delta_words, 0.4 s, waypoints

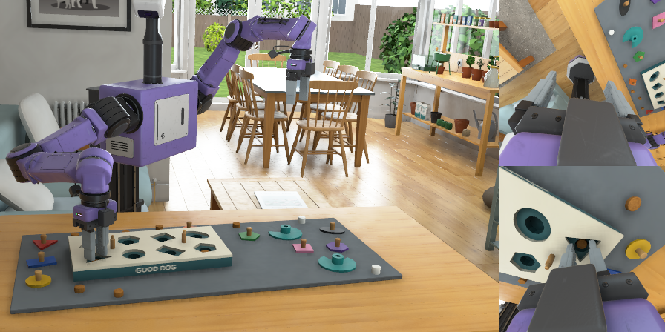R -336 599 1351, 0 100 0, -55 -1 -84, 28. L 164 291 1897, 0 100 0, -45 0 -89, 94. Base. Camera 658, 1 26 96, 100 -5 0

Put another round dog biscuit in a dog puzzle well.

R up 14 away 1 tipaway 0 B500500500
